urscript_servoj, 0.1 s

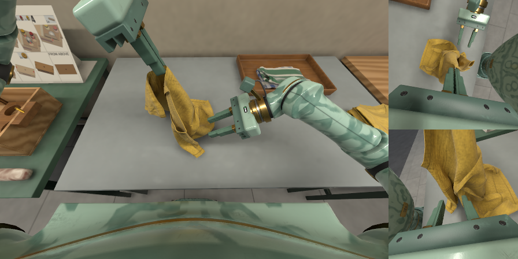R joints 49 50 -46 134 107 -71 -6, 370 -56 934, 0 81 -59, 100 0 0, 41. L joints 99 30 -52 117 151 -130 47, 404 71 1110, 4 -34 -94, -100 -1 -4, 2. Torso joints 255. Base. Head 0 60. Camera 168 0 1272, 50 0 -87, 0 -100 0
servoj([0.8477, 0.8681, -0.8108, 2.3326, 1.8621, -1.2375, -0.0967]) # right
rq_move(160) # right
servoj([1.7337, 0.5278, -0.9108, 2.0374, 2.6363, -2.2616, 0.8168]) # left
rq_move(250) # left
set_torso([0.255])
set_base([0.000, 0.000, 0.0000])
set_head([-0.0005, 1.0518])

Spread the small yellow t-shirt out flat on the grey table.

servoj([0.8275, 0.8071, -0.8390, 2.3228, 1.7866, -1.2138, -0.0822]) # right
rq_move(169) # right
servoj([1.7334, 0.5279, -0.9104, 2.0373, 2.6365, -2.2617, 0.8160]) # left
rq_move(249) # left
set_base([0.000, 0.000, -0.0001])
